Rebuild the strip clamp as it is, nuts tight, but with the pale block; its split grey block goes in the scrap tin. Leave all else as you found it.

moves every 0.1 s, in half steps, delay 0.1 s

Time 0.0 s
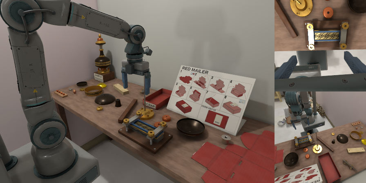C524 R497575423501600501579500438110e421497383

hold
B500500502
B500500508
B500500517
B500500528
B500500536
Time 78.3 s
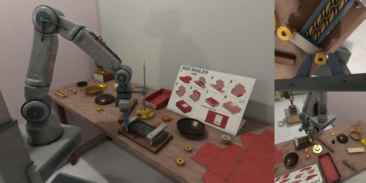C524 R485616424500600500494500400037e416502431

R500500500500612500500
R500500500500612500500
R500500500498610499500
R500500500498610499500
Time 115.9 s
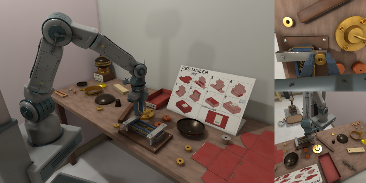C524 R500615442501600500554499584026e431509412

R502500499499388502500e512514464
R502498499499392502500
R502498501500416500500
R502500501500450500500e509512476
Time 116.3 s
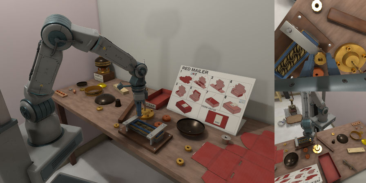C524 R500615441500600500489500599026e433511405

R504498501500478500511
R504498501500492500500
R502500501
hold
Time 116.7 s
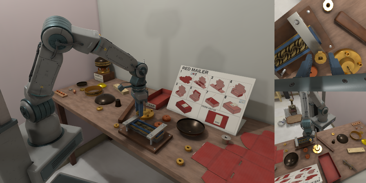C524 R500615441500600500465500594037e434513402

R498500499500524500500
R499500502500564500500
R499500502498594499500
R500500500498606499500
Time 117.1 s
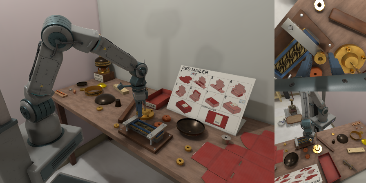C524 R500615441500600500484500599037e434512404

R498500499500608500500
R498500499500608500500
R500500500500608500500e495494524
R502500501498608499500
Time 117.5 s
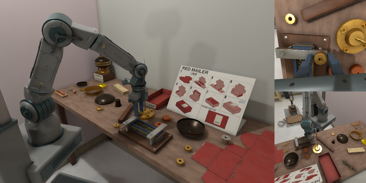C524 R500615441500600500562500578037e432510411

R501500498498608499500
R500498500498608499500
R498500499500610500500
R500500500500608500500
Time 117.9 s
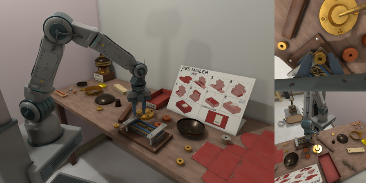C524 R500615441500600500599500514037e431509416

R500500500500608500500
R499498502498608499500
R500500500498608499500e497498518
R500500500500608500500
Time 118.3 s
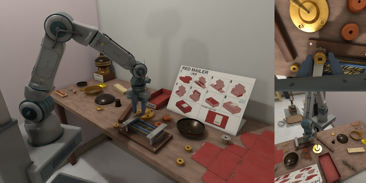C524 R500615441500600500582500443037e429508421

R501500498500608500500
R500500500500608500500
R499500502498608499500
R500500500498608499500
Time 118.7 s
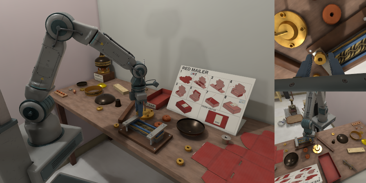C524 R500615441500600500521500402037e429507425

R499500502500586500500
R500500500500546500500
R501500498500514500500
hold
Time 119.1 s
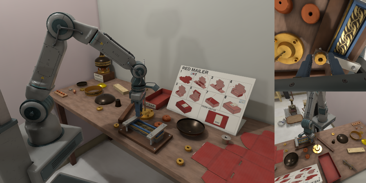C524 R500615441500600500473500404037e428507429

hold
R499500502500500500463
hold
hold
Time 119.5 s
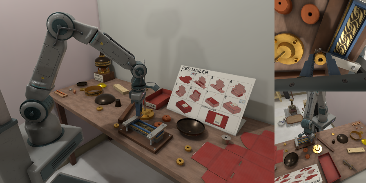C524 R500615441500600500472500404027e428507429

hold
R498500499500476500500
R498500499500436500500
R498500499502406501500e505500476
R498500499502394501500
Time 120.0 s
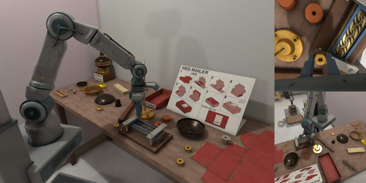C524 R500615441500600500482500402026e428507428

R498500499502390501500
R498500499501390502500
R498500499501390502500
R498500499501392502500
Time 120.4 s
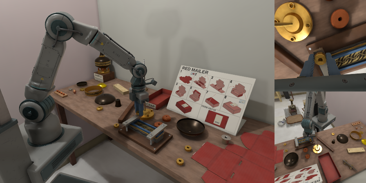C524 R500615442500600500560499420026e429507423

R500500500501392502500e506506471
R501500498501392502500
R501500498501392502500
R501500498501392502500
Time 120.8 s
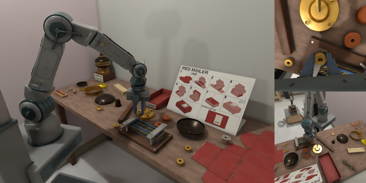C524 R500615442501600500599499483026e430508419

R501500498501392502500
R501500498499390502500
R502500499499390502500e511510468
R502500499499392502500
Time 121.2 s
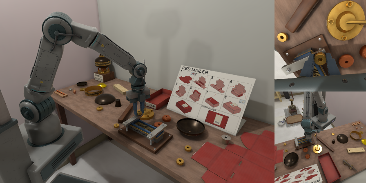C524 R500615442501600500588499547026e431509414

R502500499499392502500
R502500499499392502500
R504500499499394502500
R504498499499400502500
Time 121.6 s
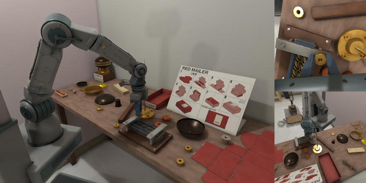C524 R500615442500600500532500595026e432511408

R504498499500422500500
R504498501500452500500e508508479
R504500501500478500511
hold
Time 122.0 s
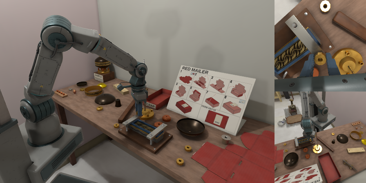C524 R500615441500600500469500595026e434513403

R502500501
hold
R500500500500524500500
R500500500500562500500
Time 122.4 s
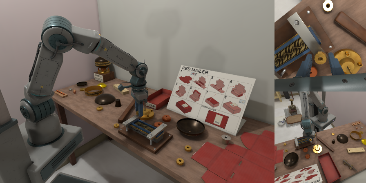C524 R500615441500600500466500594037e434513402

R499498502500594500500
R500500500498606499500
R500500500498608499500
R500500500498608499500
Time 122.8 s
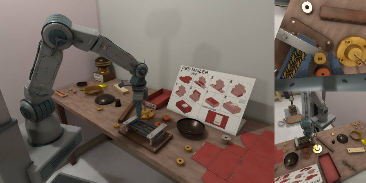C524 R500615441500600500520500598037e433511407

R500498500500610500500
R500500500500608500500
R498500499498608499500e494496521
R498500499498608499500
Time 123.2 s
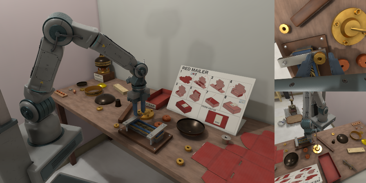C524 R500615441500600500582500557037e431509414

R500500500498608499500
R500500500500608500500
R499500502500608500500
R500500500498608499500
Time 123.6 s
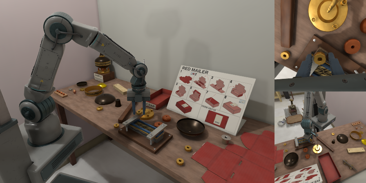C524 R500615441500600500600500496037e430508418

R500500500498608499500
R500500500498608499500
R500500500500608500500
R500500500500608500500
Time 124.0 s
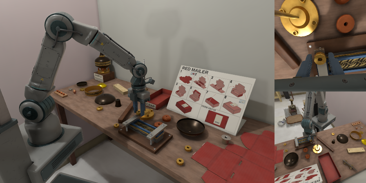C524 R500615441500600500570500428037e429507423

R500500500500608500500e498498514
R498500499498608499500
R500500500498586499500
R500500500500546500500
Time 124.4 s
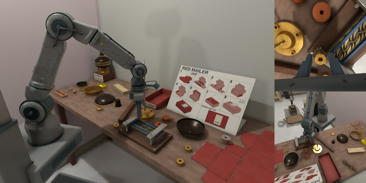C524 R500615441500600500493500400037e429507427

hold
R501500498500502500500
hold
hold
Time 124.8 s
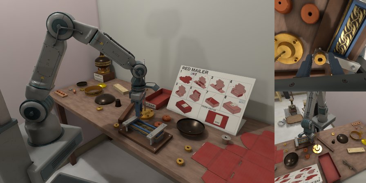C524 R500615441500600500472500404037e428507428

R500500500500500500462
hold
hold
hold
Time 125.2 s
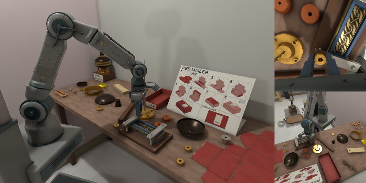C524 R500615441500600500472500404027e428507428

R500500500500492500500
R500500500500456500500
R500498500500416500500
R500498500502392501500
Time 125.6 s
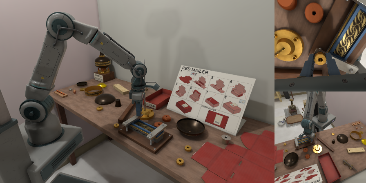C524 R500615441500600500483500402026e428507428

R500498500502388501500
R500498500502388501500e504502472
R500500500502388501500
R500498500501388502500
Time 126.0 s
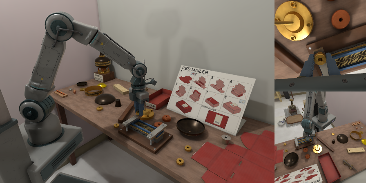C524 R500615442501600500563499422026e429507424

R500498500501388502500
R500498500501388502500
R500498500501388502500
R501496498501388502500
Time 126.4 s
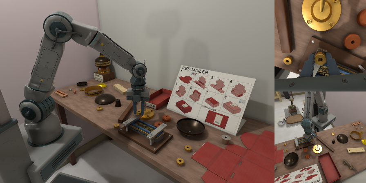C524 R500615442501600500599499489026e430508419

R501496498501388502500e507508467
R501494498501388502500
R502494499499388502500
R502494499499386502500
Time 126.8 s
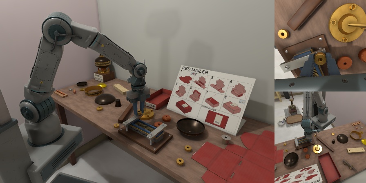C524 R500615442501600500584499554026e430509414

R502492499499386502500
R502492499499388502500
R502490499500396500500e510510465
R502492501500430500500e507508475
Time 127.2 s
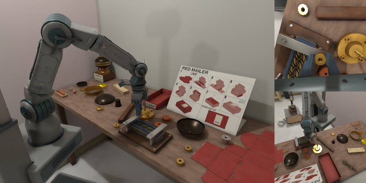C524 R500614441500600500512500599026e432510408

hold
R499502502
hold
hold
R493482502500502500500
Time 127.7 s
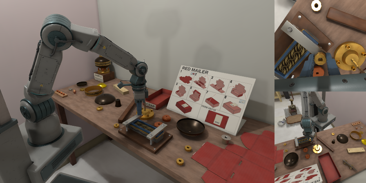C524 R500614441500600500491500600026e433511405

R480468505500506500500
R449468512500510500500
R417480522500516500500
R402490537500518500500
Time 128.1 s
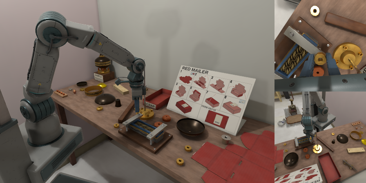C524 R496609442500600500494500600027e427508406

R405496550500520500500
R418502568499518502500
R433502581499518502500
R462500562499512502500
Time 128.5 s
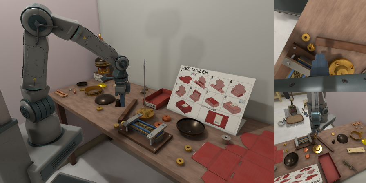C524 R477608452501600500507500600000e413501415

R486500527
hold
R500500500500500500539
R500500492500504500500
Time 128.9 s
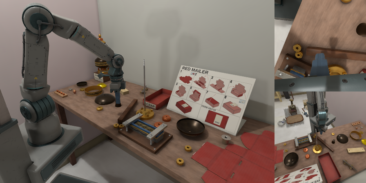C524 R472609460500600500513500599000e412500418

R505500474500512500500
R512502449500524500500
R518508430500534500500
R519522420500542500500
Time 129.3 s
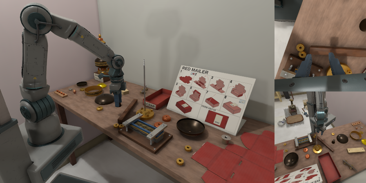C524 R473609455500600500521500598039e411500418

R519538420500546500500
R514552437500544500500
R510560459500538500500
R505554481498526499500
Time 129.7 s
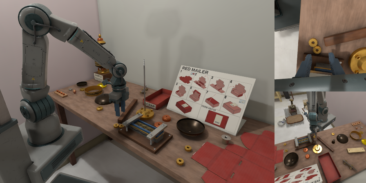C524 R477615440500600500549500587039e414501414

R502540494498514499500
R500522500501506498500
hold
hold
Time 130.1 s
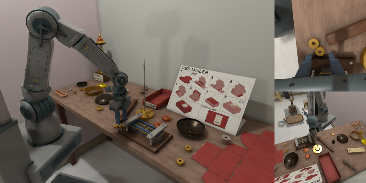C524 R477624437500600500560500580039e420504412

hold
R501512498
R501524498
R501532498
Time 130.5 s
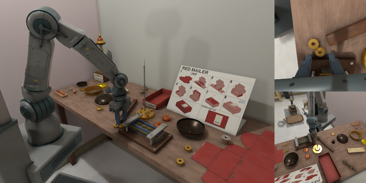C524 R477626437500600500560500580039e420504412

R500530500
R500524500
R500518500
hold
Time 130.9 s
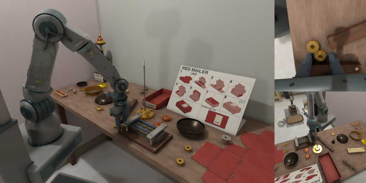C524 R478631437500600500560500580039e425506411

R500504500
hold
R500500500498500499461
R500500500
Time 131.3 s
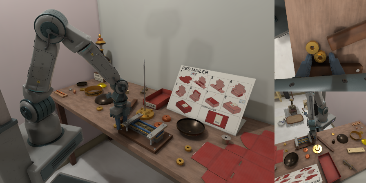C524 R478632437500600500560500580038e426507411

hold
hold
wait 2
R500488500
R499472502500502500500
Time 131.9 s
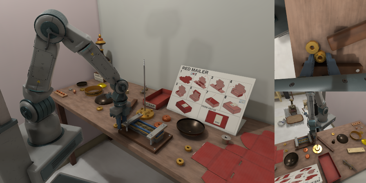C524 R477632437500600500560500580027e426507412

R493450510500512500500
R483440524500528500500
R465454548500544500500
R449478571499558502500
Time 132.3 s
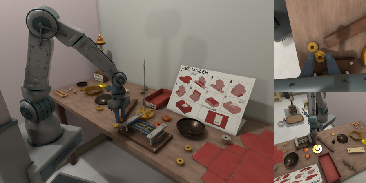C524 R476624439500600500567500574027e419503414

R442502581499564502500
R442518579500564500500
R456538558500556500500
R473550536500544500500e540514511
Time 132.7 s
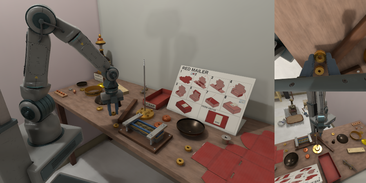C524 R465623454500600499591500541027e413501422

R489548516500526500500
R496534505
R498518499
R501506498500500500517
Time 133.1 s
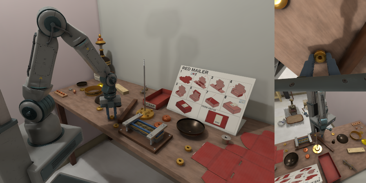C524 R461632459500600499598500521027e420503425

hold
hold
R500500500
R500500500498500499500
R500496500486500498500
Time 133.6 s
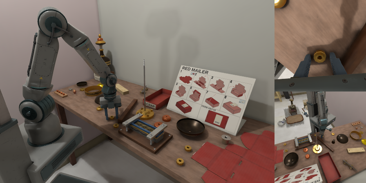C524 R461632458500600499598500521044e421504425

R500490500473500494500
R500488500465500492500
R501486498463500492500
R501486498462500493500
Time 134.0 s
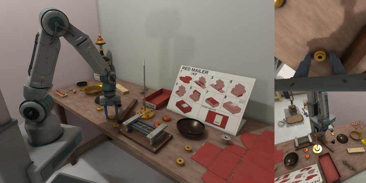C524 R461631459502599488598500521044e420504430

R500486500462500493500
R502488501463500492500
R502488501465498492500
R500492500476498495500
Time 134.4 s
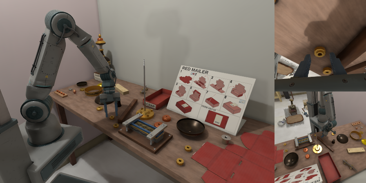C524 R461628458508591460598500521044e423506439

hold
hold
R500500500
hold
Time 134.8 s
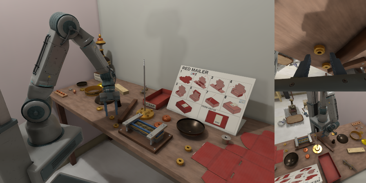C524 R461627458511586451598500521044e425507442

hold
R500506500473496494500
R500512500449494488500
R501516504455494489500
R500514500
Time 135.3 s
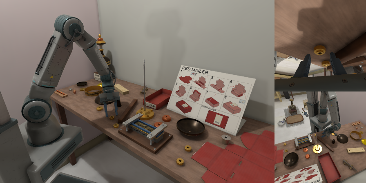C524 R461629458515577438597500523044e429512450

R499508496
R500506500500500500460
R499502502500500500460
R500500500500500500471
